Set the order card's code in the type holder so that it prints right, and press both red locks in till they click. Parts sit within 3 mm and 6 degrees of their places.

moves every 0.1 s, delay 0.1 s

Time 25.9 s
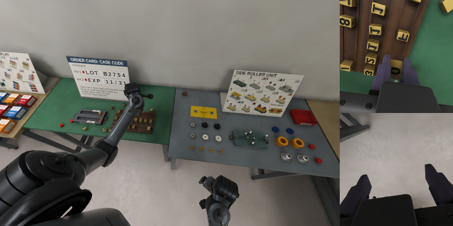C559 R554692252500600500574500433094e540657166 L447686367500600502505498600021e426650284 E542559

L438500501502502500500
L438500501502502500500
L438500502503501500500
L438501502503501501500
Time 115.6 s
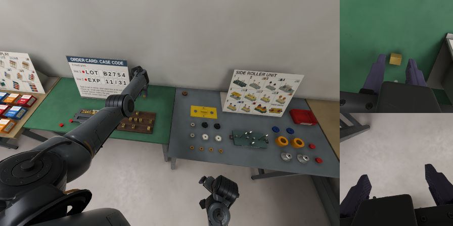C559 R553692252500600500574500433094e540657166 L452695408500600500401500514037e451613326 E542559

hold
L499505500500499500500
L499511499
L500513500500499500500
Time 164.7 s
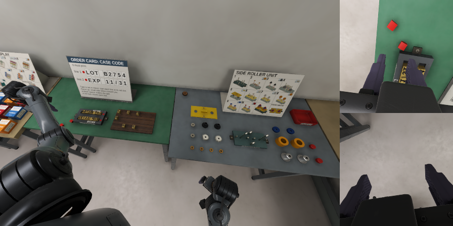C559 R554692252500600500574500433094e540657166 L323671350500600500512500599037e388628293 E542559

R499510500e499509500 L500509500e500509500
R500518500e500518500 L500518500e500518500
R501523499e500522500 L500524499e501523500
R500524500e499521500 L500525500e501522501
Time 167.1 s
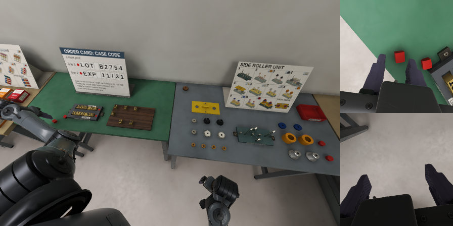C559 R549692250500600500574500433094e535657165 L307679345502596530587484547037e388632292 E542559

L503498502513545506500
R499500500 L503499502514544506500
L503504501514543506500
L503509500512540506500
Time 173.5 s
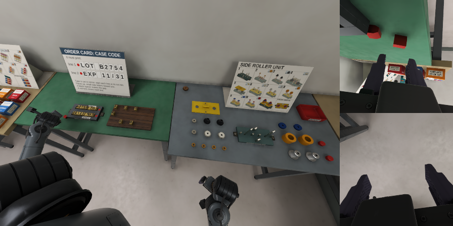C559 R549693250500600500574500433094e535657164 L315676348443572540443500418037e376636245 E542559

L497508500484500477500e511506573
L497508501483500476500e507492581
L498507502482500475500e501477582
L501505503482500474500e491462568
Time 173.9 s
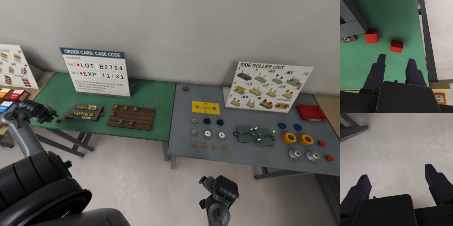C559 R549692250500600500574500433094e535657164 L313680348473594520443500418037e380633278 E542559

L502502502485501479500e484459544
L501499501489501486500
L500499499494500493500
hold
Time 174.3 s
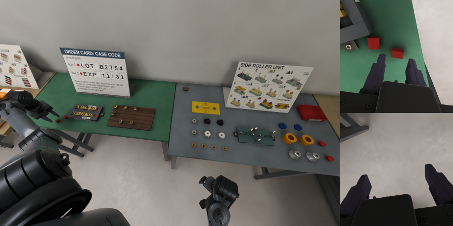C559 R549692250500600500574500433094e535657164 L314680348500600501442501418037e374619290 E542559

hold
hold
L499505501
L498510501500499500500
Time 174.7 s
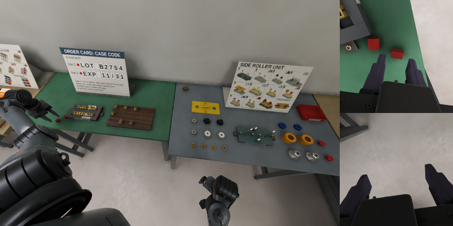C559 R549692250500600500574500433094e535657164 L314680348501600500442501418037e373619290 E542559

L498513500
L499513500
L500509500500500501500
L500505500500500501463
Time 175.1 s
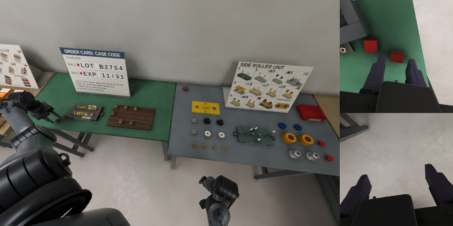C559 R549692250500600500574500433094e535657164 L313686348501600500443501418037e373618290 E542559

hold
L500501500
hold
hold
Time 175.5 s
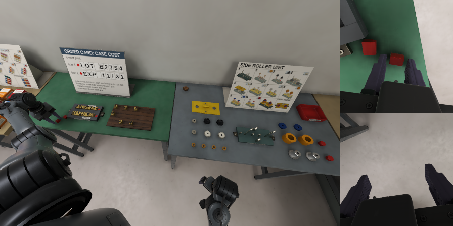C559 R549692250500600500574500433094e535657164 L313687348500600500443500418022e373619289 E542559

hold
L500499501
L502490502500499499500
L505479506501496499500
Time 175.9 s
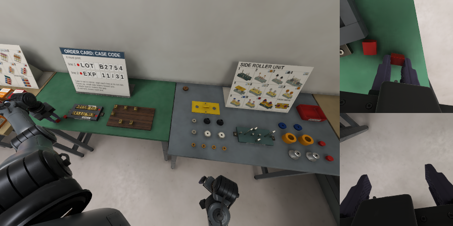C559 R549692250500600500574500433094e535657164 L314685349500600500444500417021e373618290 E542559

L516474518503490499500
L528476531504482499500
L538488541505476498500
L542499545506474497500
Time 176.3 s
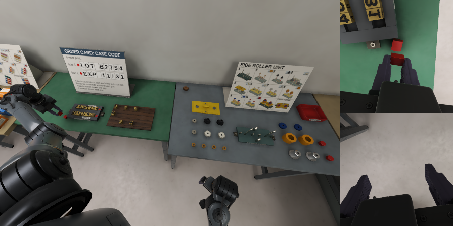C559 R549692251500600500574500433094e535657164 L325676361501600506466506406021e382623297 E542559

L534503535505479497500
L521501523504487499500
L509500511502494500500
hold
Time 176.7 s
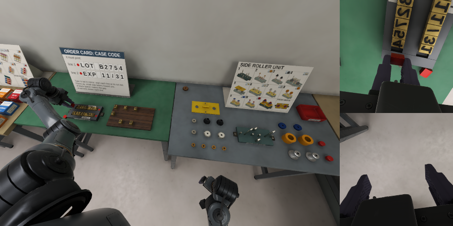C559 R549692250500600500574500433094e535657164 L335677372501599512488512402021e389626300 E542559

L500501500500500499500
hold
hold
L500505500
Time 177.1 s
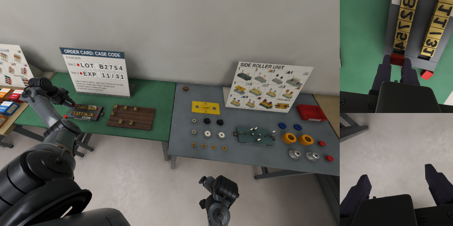C559 R549692250500600500574500433094e535657164 L335677372502599512488512401021e389626300 E542559

L501511499
L502511499
L501508500
L500504500
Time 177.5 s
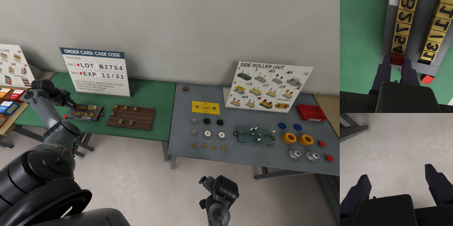C559 R549692250500600500574500433094e535657164 L336681372502599512488512401021e388627299 E542559

L499501498
L500502499496500501500
L501504500492500501500
L500504501492500501500
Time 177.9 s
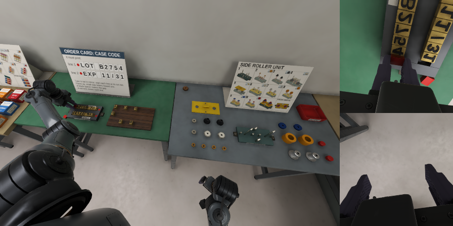C559 R549692251500600500574500433094e535657164 L336682372501600506488507401021e387625300 E542559

L500504501493500501500
L500503500
L500502500
hold
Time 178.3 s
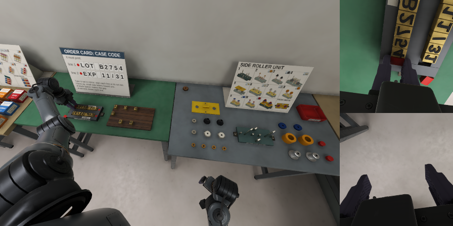C559 R549692250500600500574500433094e535657164 L336683372500600500488500401021e385622302 E542559

hold
hold
L500500500500500500510
L500500500500500500508
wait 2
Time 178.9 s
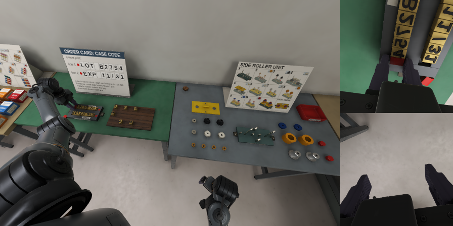C559 R549692250500600500574500433094e535657164 L336683372500600500488500401030e385622302 E542559

L500499500
L499495500
L499493500
L499492500
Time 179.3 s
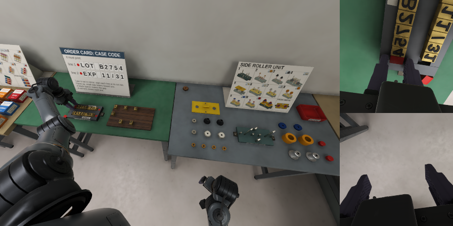C559 R549692250500600500574500433094e535657164 L335682372500600500488500401029e385621302 E542559

L500494500
hold
hold
L500500500500500500471
hold
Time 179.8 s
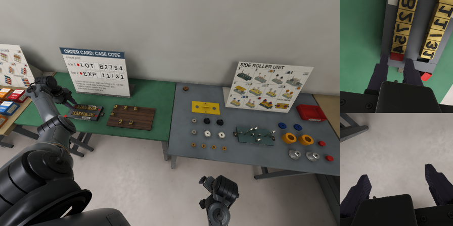C559 R549692250500600500574500433094e535657164 L335680372500600500488500401029e386621302 E542559

hold
hold
hold
hold
L500501500
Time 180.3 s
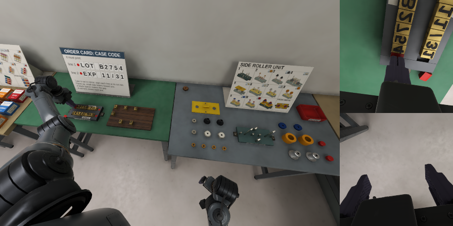C559 R549692250500600500574500433094e535657164 L335680372500600500488500401000e386621302 E542559

L500503500
L500505500
L500506500
L500507500
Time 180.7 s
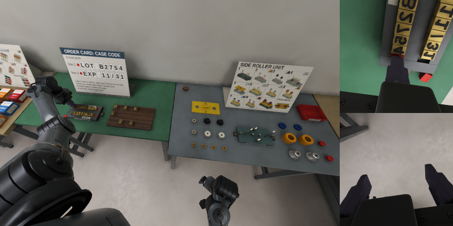C559 R549692250500600500574500433094e535657164 L335681372500600500488500401000e385621302 E542559

L500510500
L501513500
L501515499
L501516499
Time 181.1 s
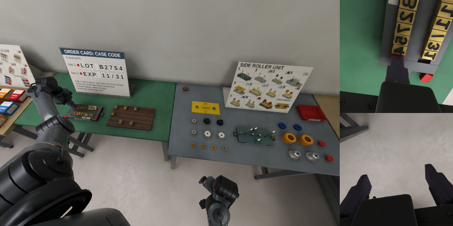C559 R549693251500600500574500433094e535657164 L335682372501600500488500401000e385620302 E542559

L501516499
hold
hold
L500507500
L499499498501500502535
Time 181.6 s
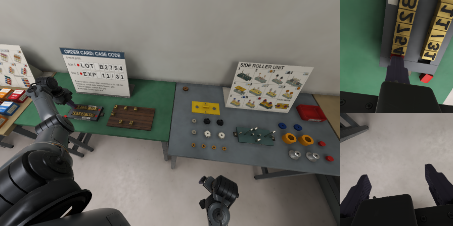C559 R549693251500600500574500433094e535657164 L335682372502600500488500401000e385620302 E542559

L494495493501504502500
L487494485501509501500e498505492
L477501474500515501500e491504486
L471509466500519501500e484501482
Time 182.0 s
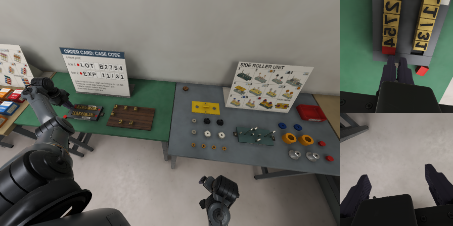C559 R549692251500600500574500433094e535657164 L330681366500600500475500403022e383622299 E542559

L475508469500517500500e485499484
L483503479500512500500
L492500492500506500500
hold
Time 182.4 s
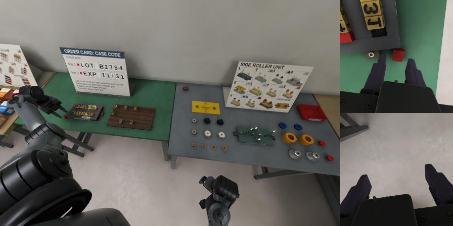C559 R549692250500600500574500433094e535657165 L322683356500600500457500410035e378621294 E542559

L500500500
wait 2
L500500500
L500503500
L499508500
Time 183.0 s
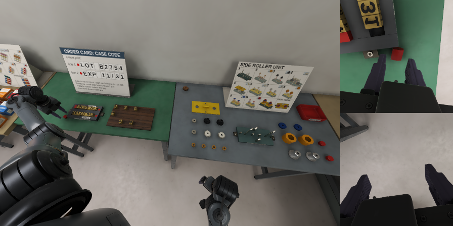C559 R549692250500600500574500433094e535657164 L322683356500600500457500410035e378621294 E542559

L499511500500501500500
L499512500
L500511500
L500508500
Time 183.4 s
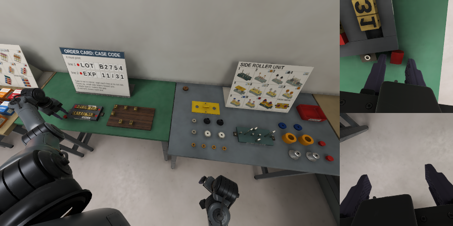C559 R549692250500600500574500433094e535657164 L321688356500600500456500410035e377621293 E542559

L500504500500500500465
hold
hold
hold
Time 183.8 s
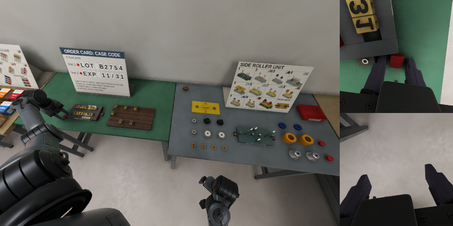C559 R549692250500600500574500433094e535657164 L321689356500600500456500410025e377621293 E542559

hold
hold
L500495500500499500500
L500486500500498500500
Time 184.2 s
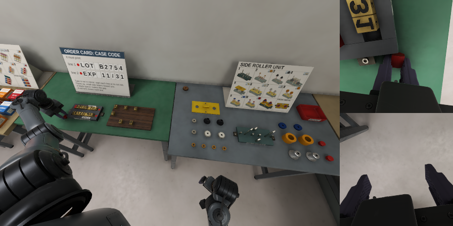C559 R549692250500600500574500433094e535657164 L321689356500600500456500410019e377621293 E542559

L500478499500491500500
L500471497500481500500
L500475495500471500500
L500487493499462500500
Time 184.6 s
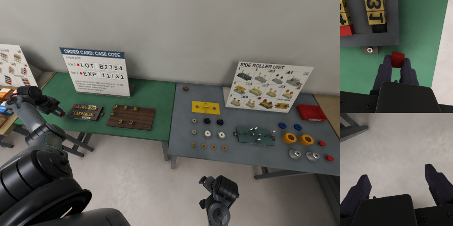C559 R549692250500600500574500433094e535657164 L321678355500600501476501403019e381624295 E542559

L500497492499457499500
L500500492500455500500
L499500493500455500500
L499500493500456500500
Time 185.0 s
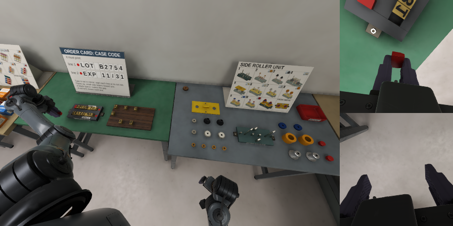C559 R549692250500600500574500433094e535657164 L321676352500600501540500408019e386629293 E542559

L499500493499455500500
L499500493499455500500
L499501493500456500500
L499501492500456500500
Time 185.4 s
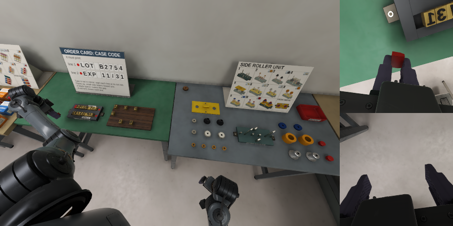C559 R549692250500600500574500433094e535657164 L321676349500600500589500454019e388633291 E542559

L500506492499456500500
L500512493499457500500
L500519494500463500500
L499523495500472501500
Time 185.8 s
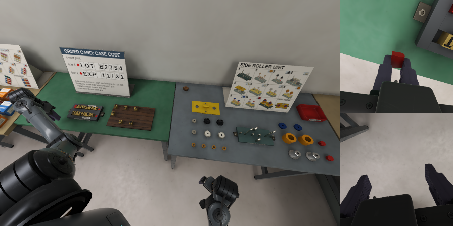C559 R549692250500600500574500433094e535657164 L321680346501600500598500518019e390636288 E542559

L500522497500483500500
L500516499500493500500
L500509500500498500500
hold
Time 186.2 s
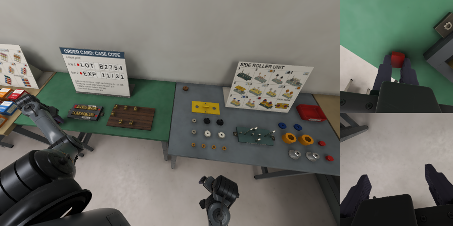C559 R549692250500600500574500433094e535657165 L321688345500600500592500539019e390637287 E542559

hold
hold
L500501501
L500501501501500501518
hold
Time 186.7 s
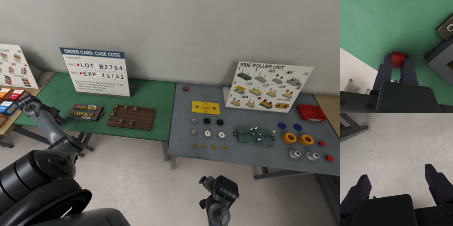C559 R549692250500600500574500433094e535657164 L320689345500600500592500539019e390637287 E542559

hold
hold
hold
hold
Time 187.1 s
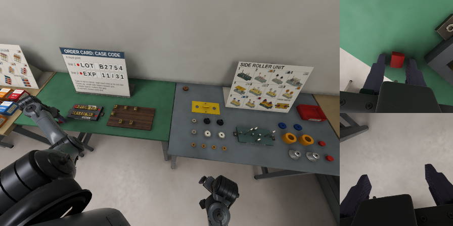C559 R549692250500600500574500433094e535657164 L321689345499600501592500539037e391637287 E542559

L500499500
L500492500500501500500
L499482500501504499500
L498473501503512499500
L498469501505521498500
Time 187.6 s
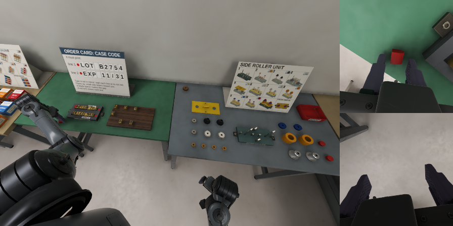C559 R549692250500600500574500433094e535657164 L320684345500600502594499535037e391637287 E542559

L498478501508531497500
L497491502510538496500
L498498502510541495500
L497500502510542496500
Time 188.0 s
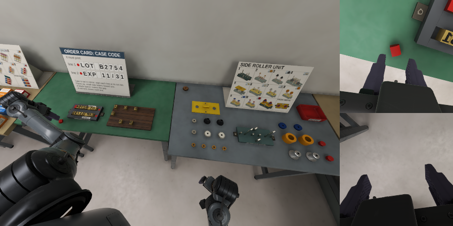C559 R549692250500600500574500433094e535657164 L319676345509599513599493486037e390633292 E542559

L497505501511542496500
L498510500510541496500
L498513500510540496500
L498513500510537497500
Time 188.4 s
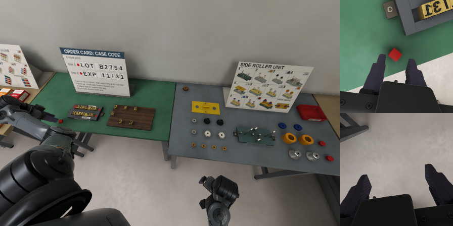C559 R549692250500600500574500433094e535657164 L318679346525595517570494429037e380624294 E542559

L499507500507527498500
L500502500504517499500
L500501500502508499500
hold
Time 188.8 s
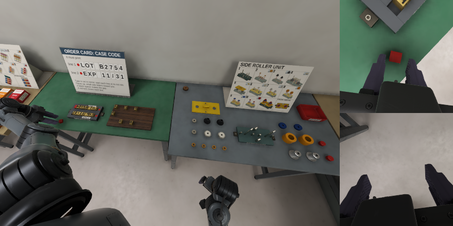C559 R549692250500600500574500433094e535657164 L318682346534593515540500408037e373617292 E542559

L500500499500500500500
hold
L500500500
hold
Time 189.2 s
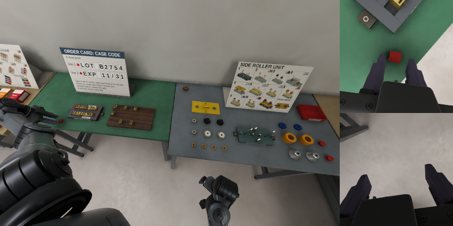C559 R549692250500600500574500433094e535657164 L318682346535593515539500408037e373617292 E542559

L499504501
L499509501
L499512501
L499512500500499500500
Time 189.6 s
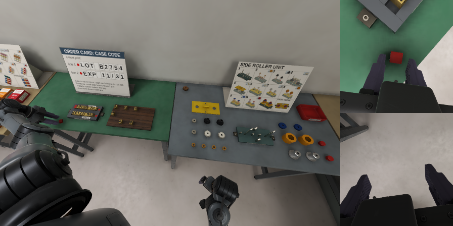C559 R549692250500600500574500433094e535657164 L318685346535593515539500408037e371615291 E542559

L499509500
L499505500500500500463
L500502500
hold
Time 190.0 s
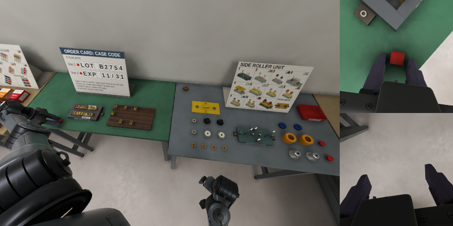C559 R549692250500600500574500433094e535657164 L317688346535593515540500408037e370614291 E542559

hold
hold
hold
L500499500
L500492500
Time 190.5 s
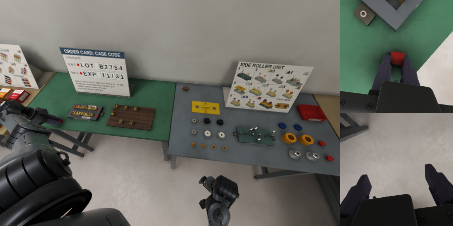C559 R549692250500600500574500433094e535657164 L318688346535593515540500408021e370614291 E542559

L500484500500500501500
L500475499499501502500
L500471498498503504500
L498479498496508511500
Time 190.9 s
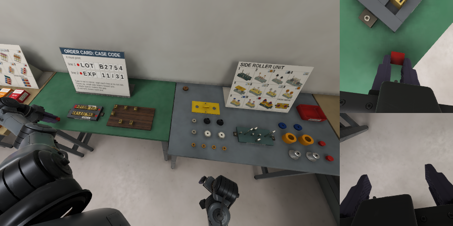C559 R549692250500600500574500433094e535657164 L317678346531594513538500407021e375618293 E542559

L498491497493513518500
L498498497493516523500
L498500497494518526500
L497500498496519528500
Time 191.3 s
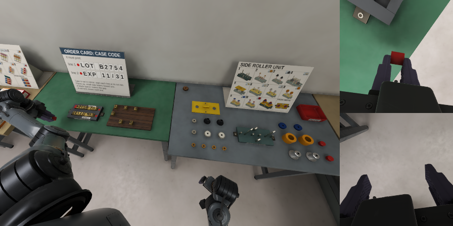C559 R549692250500600500574500433094e535657164 L316675344499600500516500401021e382628291 E542559

L496500499498519528500
L496499500500519528500
L496497501502518528500
L497497502505518526500e477500430
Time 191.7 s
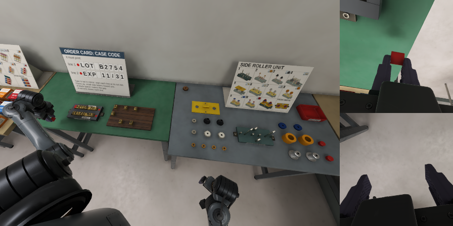C559 R549692250500600500574500433094e535657164 L315674345457590505487499401021e381637271 E542559

L497497502506518525500e470486427
L498496503508517524500e466470433
L499495504509516523500e464457445
L499495504510516522500e465450462
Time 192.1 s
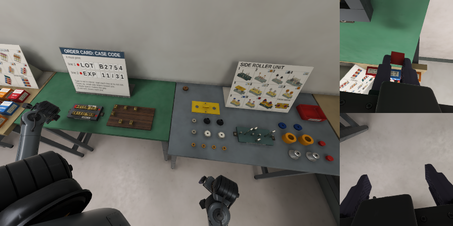C559 R549692250500600500574500433094e535656165 L315673346433568528462500408021e367626243 E542559

L498495504511515521500e466446481
L499497503512514519500e472451500
L499505502509511515500e486476509
L500514501506508511500e500503509
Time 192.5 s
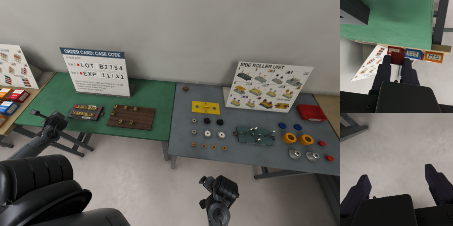C559 R549692251500600500574500433094e535656164 L315674347426543551444500417021e357608240 E542559

L501522502504504506500e511523504
L500524501e517530500
L500520500e516525499
L500513500e510514499
